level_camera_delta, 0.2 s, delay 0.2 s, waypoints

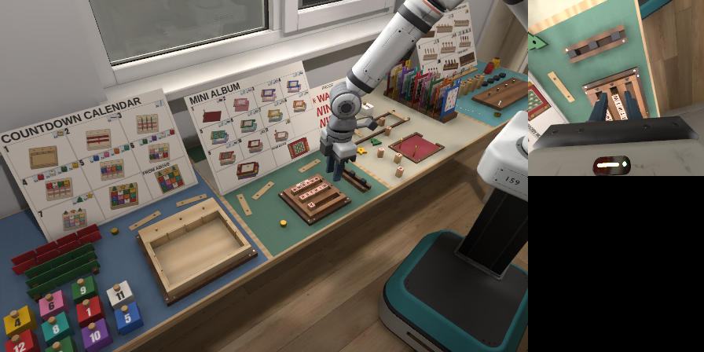R 178 593 699, -1 100 -1, 33 0 -94, 30. Base. Camera 1416, -2 65 76, 100 3 0

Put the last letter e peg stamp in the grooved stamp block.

R544500554501519499500 B500500500
